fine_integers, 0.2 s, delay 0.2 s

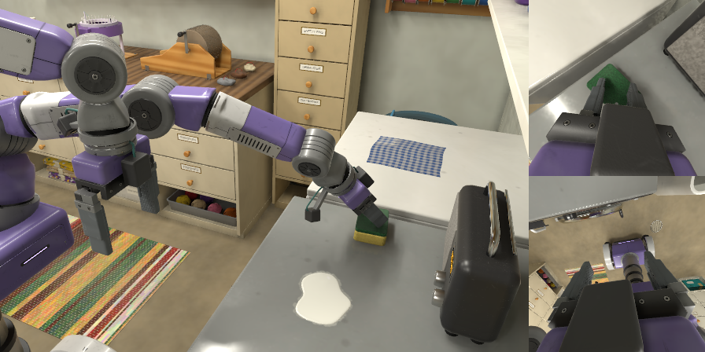R 424 67 199, 0 0 -100, 0 -100 0, 94. L 720 458 48, 49 45 -74, 68 -74 0, 42. Camera 793 -295 553, -34 80 -50, 92 40 0
42416,6652,19875,-31412,-14,-1,9400,71983,45804,4804,-25276,-9860,-9693,4200

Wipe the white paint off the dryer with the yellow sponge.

42428,6657,19876,-31412,-13,1,9400,72085,45942,4274,-26444,-7800,-10174,3900
